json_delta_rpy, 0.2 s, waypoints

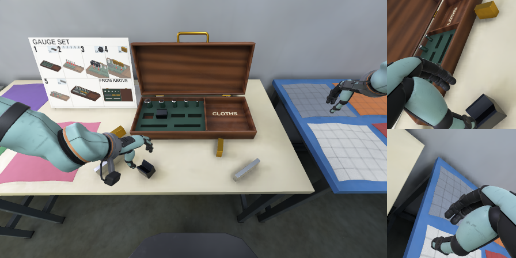R 518 -452 183, 1 0 -100, 94 -34 1, 32, tips 13 17 105, 18 62 105, 4 62 105. L 375 158 101, 1 0 -100, -84 54 -1, 54, tips 13 -6 105, 18 -72 106, 3 -72 106. Base. Head 0 43. Camera 143 -1 518, 63 0 -77, 0 -100 0

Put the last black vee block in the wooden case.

{"right": {"position": {"x": -0.9, "y": -0.5, "z": -1.1}, "rotation": {"roll": 0.4, "pitch": 0.1, "yaw": 0.7}, "grip": 0.41, "thumb": {"thumb_x": 0.1, "thumb_y": -0.2, "thumb_z": 0.0}, "index": {"index_x": 0.0, "index_y": -0.1, "index_z": 0.0}, "middle": {"middle_x": 0.0, "middle_y": 0.5, "middle_z": 0.0}}, "left": {"position": {"x": -4.0, "y": 2.0, "z": -32.0}, "rotation": {"roll": 0.2, "pitch": 0.4, "yaw": 0.0}, "thumb": {"thumb_x": 0.1, "thumb_y": -0.4, "thumb_z": -0.1}, "index": {"index_x": 0.0, "index_y": -0.2, "index_z": 0.0}, "middle": {"middle_x": 0.0, "middle_y": -0.2, "middle_z": 0.0}}, "base": {"forward": 0.3, "left": -0.9, "turn_left": 0.0}}
